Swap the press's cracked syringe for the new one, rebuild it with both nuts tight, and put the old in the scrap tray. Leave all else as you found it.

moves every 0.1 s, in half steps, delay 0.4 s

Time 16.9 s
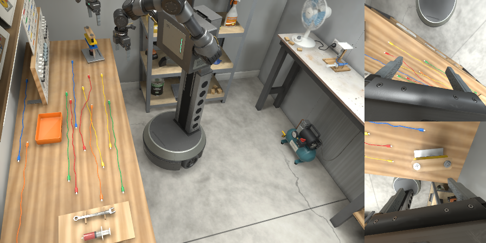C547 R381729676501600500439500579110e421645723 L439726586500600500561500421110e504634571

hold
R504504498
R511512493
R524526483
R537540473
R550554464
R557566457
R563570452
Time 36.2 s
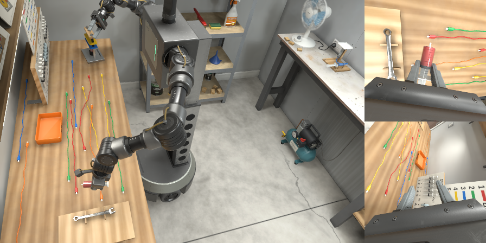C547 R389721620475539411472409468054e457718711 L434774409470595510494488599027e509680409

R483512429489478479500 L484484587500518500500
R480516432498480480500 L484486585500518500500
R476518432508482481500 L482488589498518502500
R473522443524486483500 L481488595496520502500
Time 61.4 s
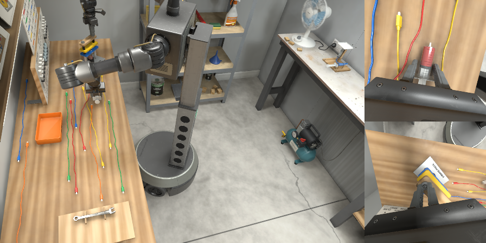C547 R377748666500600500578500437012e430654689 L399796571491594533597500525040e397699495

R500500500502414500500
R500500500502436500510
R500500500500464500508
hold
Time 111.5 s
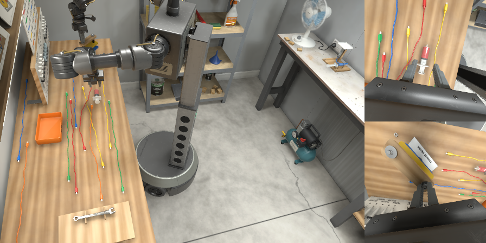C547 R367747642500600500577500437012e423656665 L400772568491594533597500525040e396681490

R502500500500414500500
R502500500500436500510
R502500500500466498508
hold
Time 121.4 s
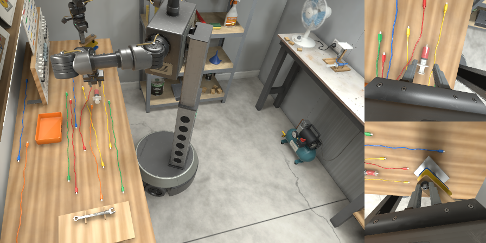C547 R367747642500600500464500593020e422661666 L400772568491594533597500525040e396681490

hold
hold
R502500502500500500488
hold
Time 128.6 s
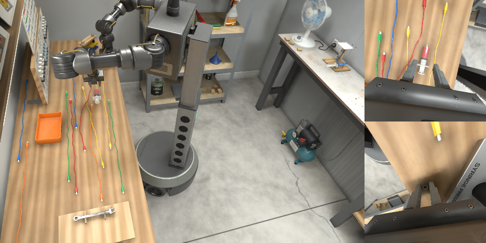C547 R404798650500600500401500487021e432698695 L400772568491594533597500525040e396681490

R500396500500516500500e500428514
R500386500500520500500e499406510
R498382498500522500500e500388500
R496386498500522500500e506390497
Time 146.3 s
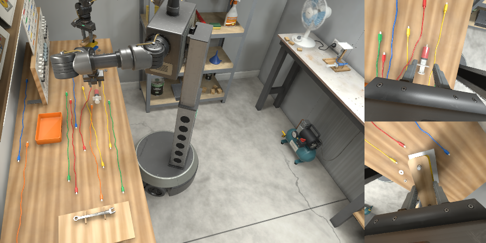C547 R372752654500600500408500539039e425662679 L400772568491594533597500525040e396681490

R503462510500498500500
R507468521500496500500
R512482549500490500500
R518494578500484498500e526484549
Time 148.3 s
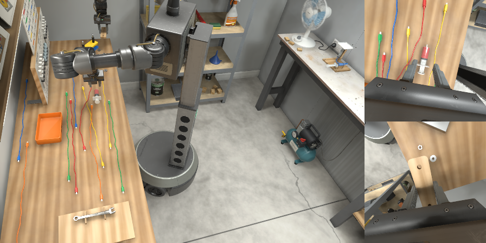C547 R385776711501600500402501482039e440678711 L400772568491594533597500525040e396681490

R500544498
R500524498500500502515
R500508500500500502500
hold
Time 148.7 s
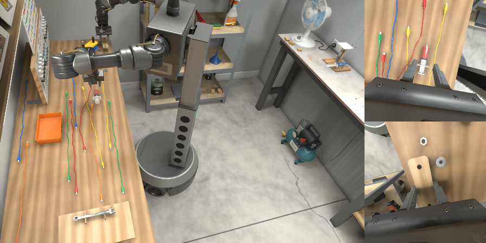C547 R385795711501600499404501471039e437692706 L400772568491594533597500525040e396681490

hold
R500500500
hold
hold
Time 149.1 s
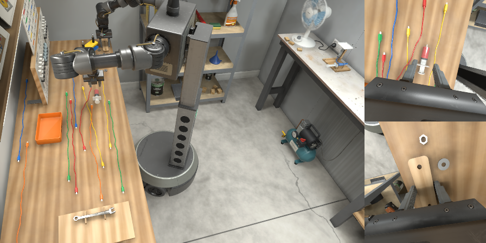C547 R385798711500600500405500470054e437694705 L400772568491594533597500525040e396681490

R500488500
R500474498500500500514
R499450490500506500500
R497432478500512500500
R492416467500518500500
R491408455500522500500
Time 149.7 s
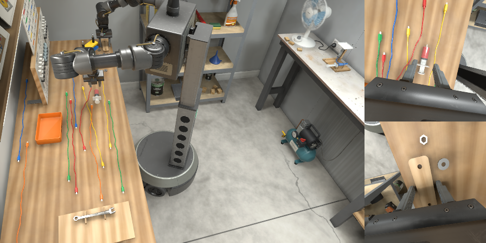C547 R385796711500600500404500470054e438693706 L400772568491594533597500525040e396681490

R488404451500524500500
R490404451500526498500
R490404449500526498500
R489406445500526498500e489438479
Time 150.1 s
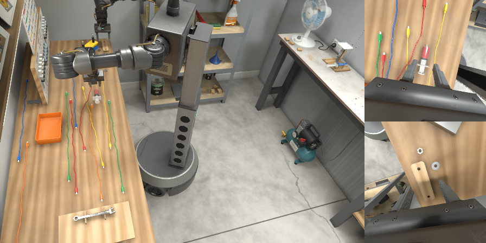C547 R384780705499600500402499482068e439682709 L400772568491594533597500525040e396681490

R487410443500524500500e486434471
R484412437500524500500e485426461
R483422427498526500500e483438456
R482436420498526498500e477446444
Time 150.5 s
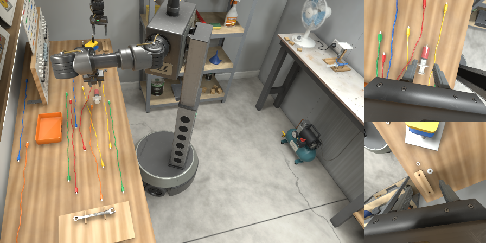C547 R382760694500600500400500500068e438670707 L400772568491594533597500525040e396681490

R481460408500526498500e470468437
R478482400500526500500e468478431
R478502404500524500500e468494433
R480508420500520500500e473502441
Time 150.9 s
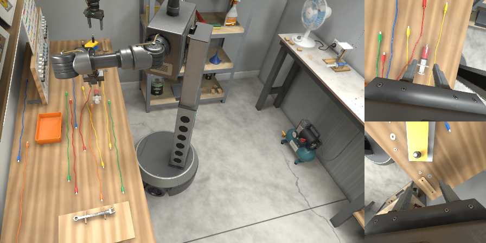C547 R378744680500600500402500519068e435657698 L400773568491594533597500525040e396681490

R487510441498514500500
R492508465498508500500
R496504484
hold
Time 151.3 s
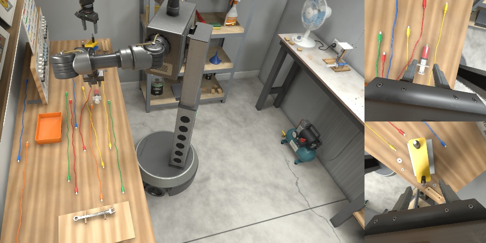C547 R374742661500600500406500535068e428655685 L400772567491594533597500525040e396681490

R502500500500500500500
hold
R500502500
R500510500
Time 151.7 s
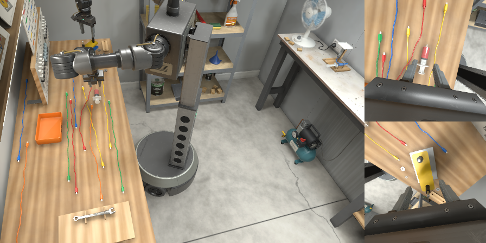C547 R373744656500600500408500539068e427656681 L400772568491594533597500525040e396681490

R500524500
R500544500
R500562500
R500576500
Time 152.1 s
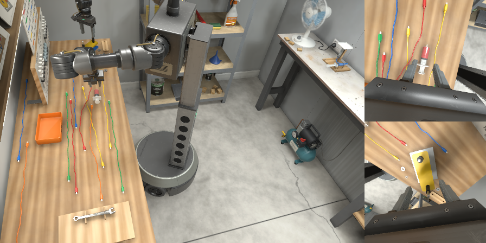C547 R373744656500600500408500539068e427657681 L400772568491594533597500525040e396681490

R500580500
R500576502
R500566502
R500548500
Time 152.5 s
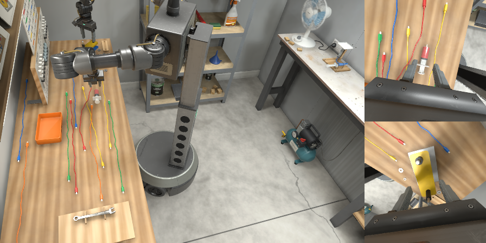C547 R373756656500600500408500539068e425665681 L400772568491594533597500525040e396681490

R500530500
R502514500
hold
hold
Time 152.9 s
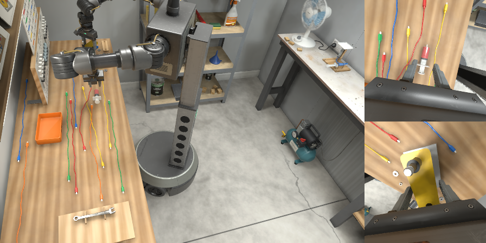C547 R373770656500600500408500539068e424674680 L400772568491594533597500525040e396681490

R500500500500500500472
hold
hold
R500498500
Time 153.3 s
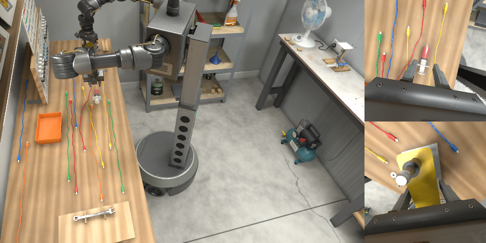C547 R373772656500600500408500538068e424676680 L400772568491594533597500525040e396681490

hold
hold
hold
hold
R500488500 L499500510508492497503
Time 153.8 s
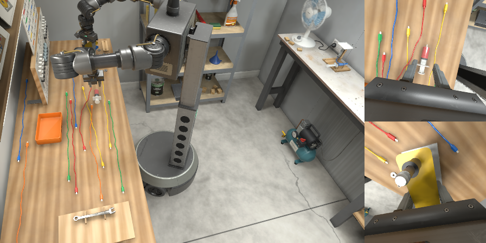C547 R373772656500600500408500538051e424676680 L400772568491594533597500525040e396681490

R500478500 L499498526515482492500
R500464500 L498498549528466484500e508530485
R502456498 L494496569542452477500e513548478
R502452500e504462502 L490494586551440468500e517566474
R500452500 L489492594558434461500e522584479
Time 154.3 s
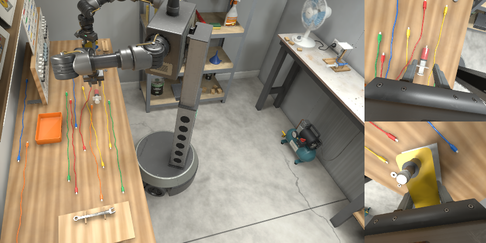C547 R373770656500600500408500538051e424674681 L400772570492593537595496531043e397683489

R500454500 L487490596559430455500
R500456500 L487490592559430451500
R500460500 L487488590556432447500
R502470500 L486490588556434445500
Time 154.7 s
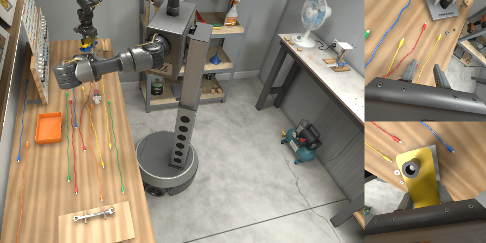C547 R373761656500600500408500538051e425667681 L398771587490578562573463558043e400695485

L486490586556434443500
R502494500 L486494580555436441500
L485494578555436439500e543604557
L485496576555438437500
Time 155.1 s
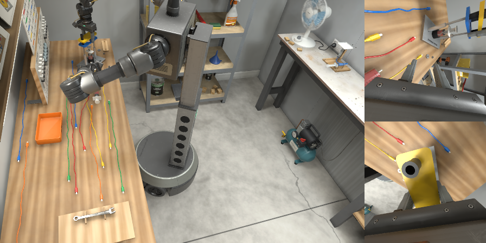C547 R373753656500600500408500539051e426662682 L395769606479554581521421558043e405715487

L485496576555438437500
L487500572553438437500
L486502570553438437500
L486506568555438437500
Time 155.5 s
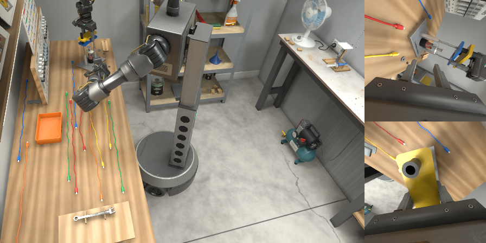C547 R373752656500600500408500538051e426662682 L391768622460535585464409521043e413735499

L487514562555438439500e592572626
L488524554555436439500e596556629
L491536539551438441500
L493544527546442446500
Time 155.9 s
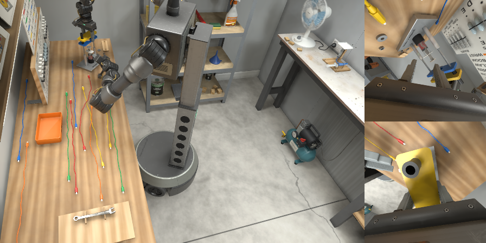C547 R373752656500600500408500538051e426662682 L388769636439526575431436466043e428755519

L498540516535456459500
L499526508523472475500
L500512502511486489500
L500504500503494496500
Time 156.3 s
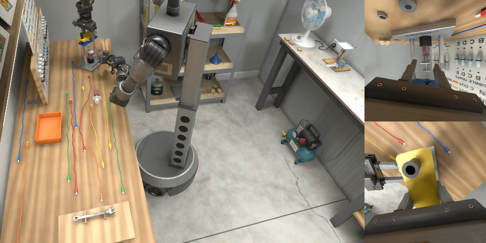C547 R373752656500600500408500538051e426662682 L385776645422531555439485422043e446764543

hold
hold
L493498507e486494504
L481496512e473486507
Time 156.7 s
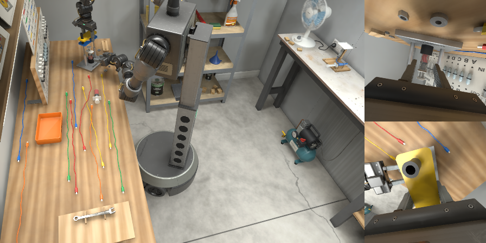C547 R373752656500600500408500538051e426662682 L385779646419534548449500414043e452764550

L462494523e460476517
L453496528e465474524
R500500500 L449496530e471476530
L453498528e477478529
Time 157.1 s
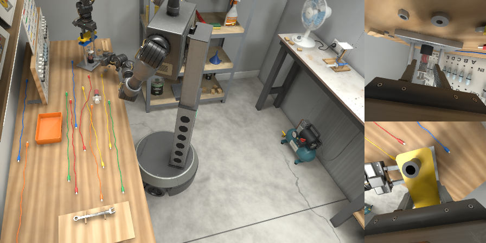C547 R373752656500600500408500538051e426662682 L383779647419534548449500414043e450763551

L466500522e481480522
L477504513e483484512
L489504507e485488506
L494502503e486492500
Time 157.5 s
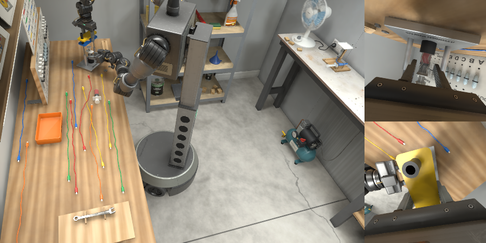C547 R373752656500600500408500538051e426662682 L373778653419534548449500414043e443758557

hold
hold
hold
L500500500500500500477
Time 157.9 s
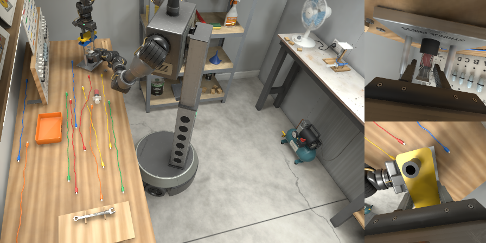C547 R373752656500600500408500538051e426662682 L370779655419534548449500414043e440755559

hold
R500498500
hold
L502498500
hold
